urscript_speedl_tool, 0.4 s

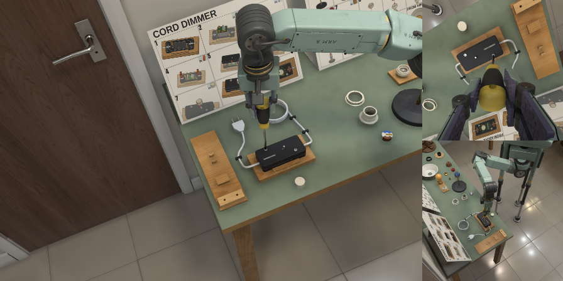R 12 728 612, 2 100 7, -99 1 11, 31. Base. Camera 966, -12 80 58, 99 15 0

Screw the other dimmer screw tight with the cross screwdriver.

speedl(in_tool([-0.005, 0.008, 0.000, 0.16, 0.02, 2.02]), a=5)
rq_move(255)
set_base([0.000, 0.000, 0.000])
